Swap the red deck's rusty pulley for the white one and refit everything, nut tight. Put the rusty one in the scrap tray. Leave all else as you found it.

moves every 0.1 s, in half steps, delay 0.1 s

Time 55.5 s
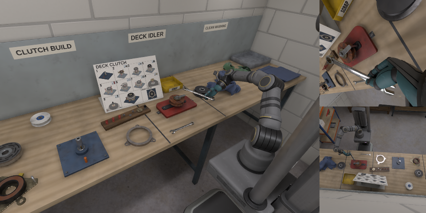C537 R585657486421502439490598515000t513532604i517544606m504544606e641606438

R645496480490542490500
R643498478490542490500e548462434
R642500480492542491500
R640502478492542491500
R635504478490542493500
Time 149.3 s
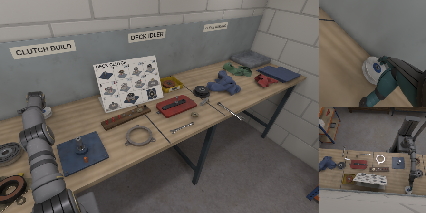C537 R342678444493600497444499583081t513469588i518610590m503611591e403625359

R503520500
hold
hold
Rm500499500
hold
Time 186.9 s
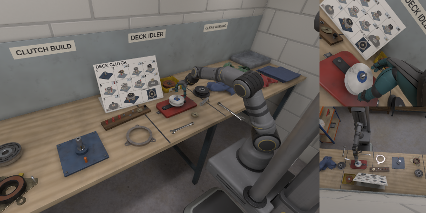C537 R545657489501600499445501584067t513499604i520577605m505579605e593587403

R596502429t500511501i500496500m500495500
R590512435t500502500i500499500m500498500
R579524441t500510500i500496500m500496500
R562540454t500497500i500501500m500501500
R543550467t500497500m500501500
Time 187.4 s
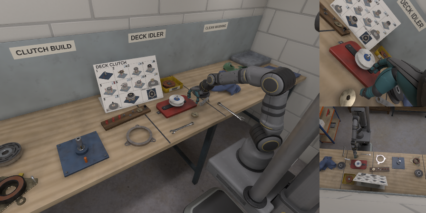C537 R564659476500600500445500584052t513509605i520573605m505574605e614578395

R526562481
R514568489500500500500
R507568496
R506558500
R504538501
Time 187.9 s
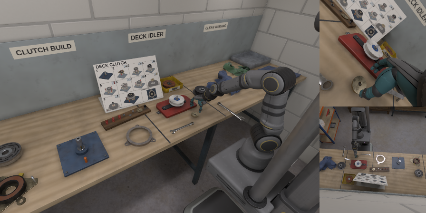C537 R568672472500600500445500584058t513504605i520575605m505575605e614578396

hold
hold
hold
hold
R500514503
R500528503
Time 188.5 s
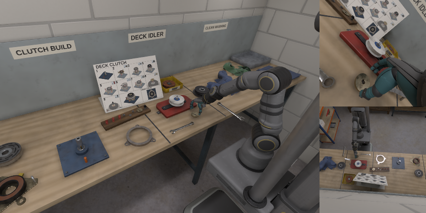C537 R568676472500600500445500584058t513504605i520575605m505575605e612578398

R500540503
R500538503
R501526501
hold
hold
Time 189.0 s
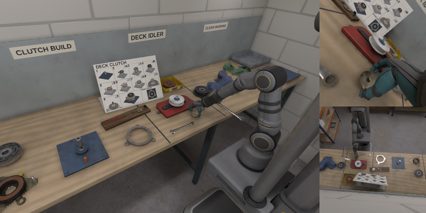C537 R568682472500600500445500584058t513504605i520575605m505575605e612580404

hold
hold
Rt500501500i500498500m500497500
Rt500503500i500496500m500495500
Rm500495500
Rt500503500i500496500m500495500
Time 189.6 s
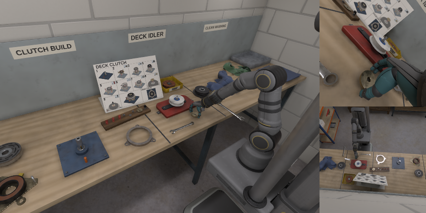C537 R568682472500600500445500584056t513505605i520573605m505573605e612580404

Rt500503500i500496500m500495500
Rt500503500i500496500m500495500
Rt500503500i500495500m500495500
Rt500503500i500495500m500495500
Rt500499500i500495500m501500500
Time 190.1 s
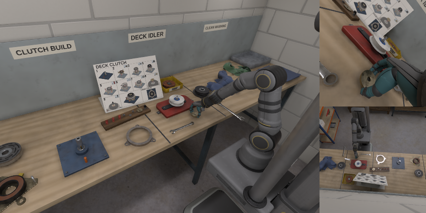C537 R568682472500600500445500584045t513509605i520567606m505566605e612580404

Rt500501500i500499500m500499500
Rt500506499i500499499m500498499
Rt501509499i500499499m500497499
Ri500497499m500496499
Ri500496500
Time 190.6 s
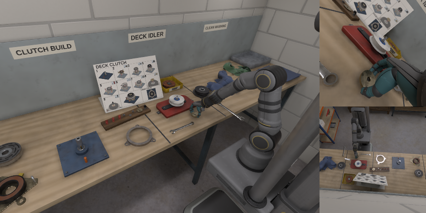C537 R568682472500600500445500584042t513510604i520566605m506564605e612580404

Ri500495500m500495499
Rt500507500
hold
hold
R499490501e490498487
R499476501e489496474
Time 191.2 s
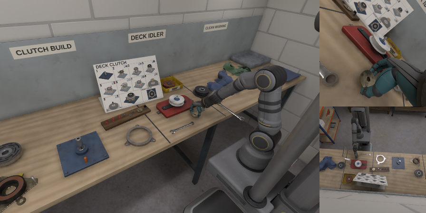C537 R568682472500600500445500584042t513509605i520565605m506563605e612580404

R499450501
R499428501
R497404503
R494392508
R483398520
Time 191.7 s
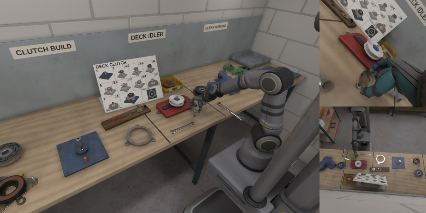C537 R567670472499600500444500583042t513509605i520565605m506563605e613578396

R468416533
R444442551
R421464565
R403484578
R395496582
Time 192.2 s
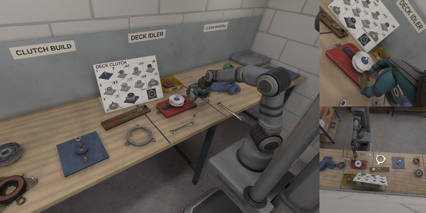C537 R558655481500600500445500584042t513509605i520565605m506563605e609578395

R403506578
R417512566
R444522546
R468530525
R488526511
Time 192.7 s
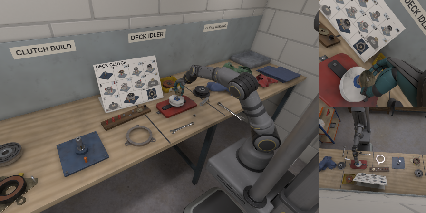C537 R540657494501600499445501584042t513509605i520565605m506563605e589590405

hold
hold
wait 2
R501500501
R501506501
R501510501
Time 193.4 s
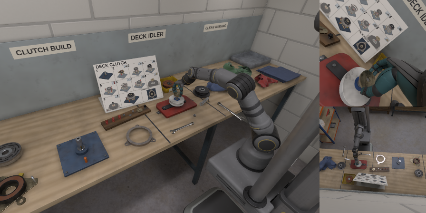C537 R539660495500600500445500584042t513509605i520565605m506563605e588591406

R504514501
R504514501
R503514500
R501514501
R501514501
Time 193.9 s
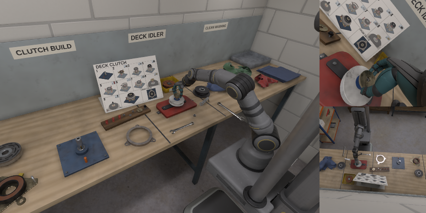C537 R540662495500600500445500584042t513509605i520565605m506563605e588592407

R501514501
R501514501
R501514501
R500514500
R500514500
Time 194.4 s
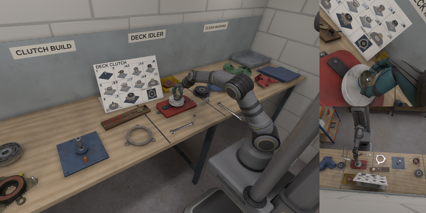C537 R540665495500600500445500584042t513509605i520565605m506563605e587592408

R500514500
R501512501
hold
hold
hold
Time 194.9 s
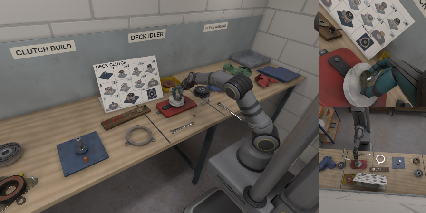C537 R540668495500600500445500584042t513510605i520565605m506563605e587593409

Rt501505500i499498500m500498500
Rt500502500i500499500m500499500
Rt500499500i500501500m500501500
Rt500499500i500501500m500501500
Rt500498500i500502500m500502500
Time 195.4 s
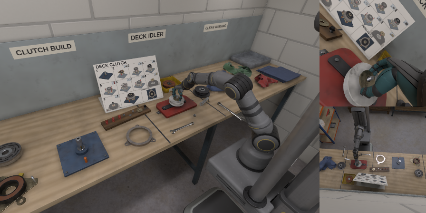C537 R540668495500600500445500584045t513508605i520566605m506565605e587593409

Rt500497500i500503500m500503500
Rt500494500i500508500m500508500
Rt500495500i500508500m500509500
Rt500498500
hold
hold
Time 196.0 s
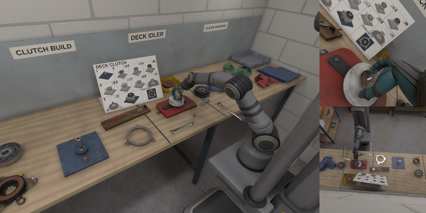C537 R540668495500600500445500584058t513503605i520574605m506574605e587593409

hold
R501476501
R503450500m499501500
R514428503501500496500
R534424506504498490500
R566444514512498480500
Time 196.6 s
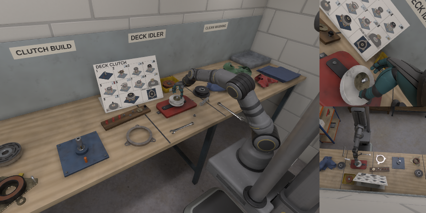C537 R541661495501600500445500584059t513503605i520575605m505575605e588591407

R596468519517498475500m501500500
R617490523522498468500e520480475
R624498525523496466500e519482476
R627502525523496464500
R625504523523496466500
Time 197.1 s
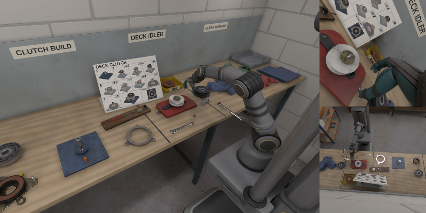C537 R562655500520597514443500582059t513503605i520575605m506575605e593587403

R617512523522498468500
R602524519519498471500
R579536515515498478500
R556546512512498483500
R538556508507500490500
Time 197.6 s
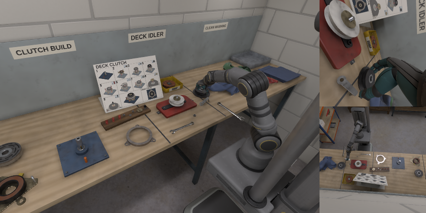C537 R584659504538588527442500581059t513503605i520575605m506575605e596585401

R525564506504500493500
R514564503
R507556502
R503538500
hold
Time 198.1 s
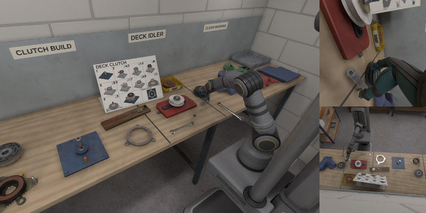C537 R588671505542586530441501581059t513503605i520575605m506575605e594587405

hold
hold
R501500501
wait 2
R503506503t500504500i500495500m500494500
R506512506t500510500i500489500m500489500
R508516509t500510500i500489500m500489500
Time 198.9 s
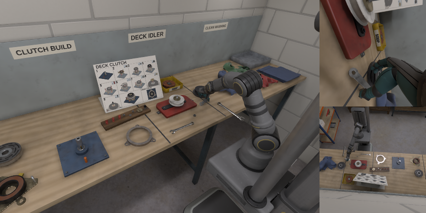C537 R588673505542586530441500581058t513504605i520574605m506574605e594588407

R511518509t500509500i500495500m500495500
R511518509501502499500t500503500i500497500m500497500
R511520509t500503500
R511520509t500503499i499497499m500497499
R510518507t501512498i499493499m499494499
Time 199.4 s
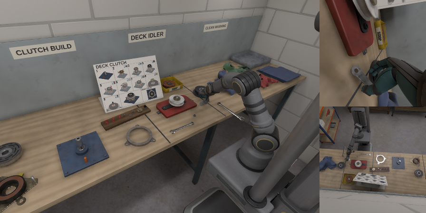C537 R590676507542586530442500581037t513514605i520563605m506563605e594589410

R506512506t500501500i499500500m499500500
R503506503t500498500i500502500
Rm500503501
hold
hold
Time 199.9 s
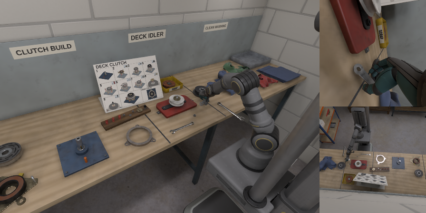C537 R591679508542585530442500582032t513517604i519562605m505562605e594590412

Rt500503501i500498501m500497500
Rt500505500i500496500m500494499
Rt500505500
Rt500505500i500495500m500495500
Rt500504500m500496500
Rt500504500i500496500m500496500
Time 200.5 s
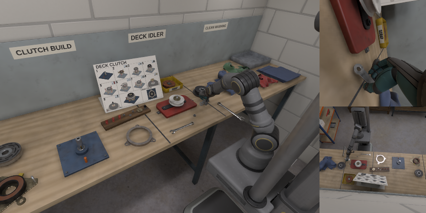C537 R591679508542585530442500582024t513521604i520558605m505557605e594590412

Rt500504500i500495500m500495500
R501500501t500504500i500495500
Rt500499500i500495500m500501500
Rt500503499i500499499m500499499
Rt500508498i500498499m500497499
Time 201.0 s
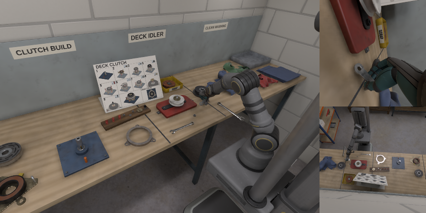C537 R591679508542585530442500582016t513524605i520553606m505553606e594590412

Rt500510498m500496499
Rt500508498
Rt501507498i499497499
hold
hold
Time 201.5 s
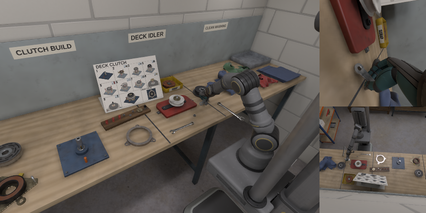C537 R591679508542585530442500582015t513526605i520553605m505553605e594590412

R501490501499500501500
R501476501497500506500
R501456501493500513500
R500442503487502518500
R494434503484502524500
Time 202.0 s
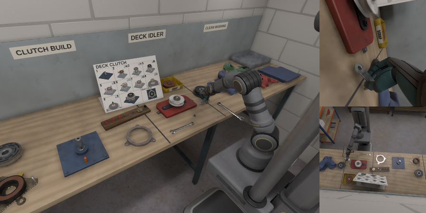C537 R591676508540587529442500582015t513525604i519553605m505553605e597588411

R484432501480502528500
R466438497478502532500
R448444492475502538500
R434452492474504539500
R427456490474504539500
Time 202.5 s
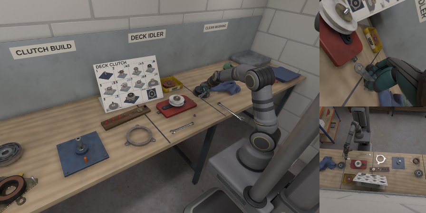C537 R586664507522596515444500583015t513525604i519553605m505553605e607583411

R415464490478502532500
R404474487484502524500
R386486483490500515500e459516501
R377494480
R383500480
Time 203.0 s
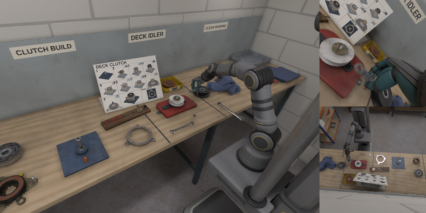C537 R567657504501600501445500584015t513525604i519553605m505553605e605585412

R401506484
R432516490
R461524494
R483520497
hold
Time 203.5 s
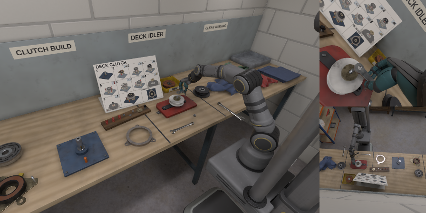C537 R549659501500600500445500584015t513525604i519553605m505553605e596589412

R500504500
hold
hold
hold
R501502501
R501506501500498500500
